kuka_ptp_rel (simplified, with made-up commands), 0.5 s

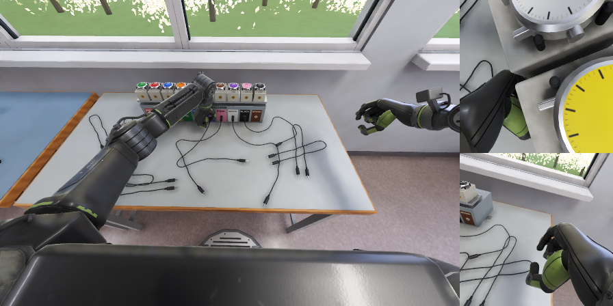R joints 112 94 -111 108 91 -43 32, 466 -410 193, 15 40 -90, 98 -17 9, 13, tips 17 27 106, 17 67 108, 7 43 74, -10 40 66, -21 39 59. L joints 68 10 -64 52 48 -91 139, 637 103 31, 25 -45 -85, 12 -86 49, 1, tips 17 -34 106, 19 -57 108, 6 -45 62, -10 -42 56, -22 -41 51. Torso joints 451. Base. Head 1 56. Camera 95 -1 558, 56 1 -83, 2 -100 0

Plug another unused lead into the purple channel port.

R: PTP_REL {A1 -0.02, A2 -0.06, A3 -0.02, A4 -0.07, A5 0.03, A6 0.03, A7 -0.02}
R: GRIP(13.2)
L: PTP_REL {A1 0.20, A2 -0.39, A3 0.03, A4 -0.99, A5 -0.04, A6 0.32, A7 -0.45}
L: GRIP(0.0)
L: SET_thumb({thumb_x 0.2, thumb_y -4.8, thumb_z -3.5})
L: SET_index({index_x 1.0, index_y 5.6, index_z -4.2})
L: SET_ring({ring_x 0.5, ring_y -1.5, ring_z -0.6})
L: SET_little({little_x -0.8, little_y -1.8, little_z -0.6})
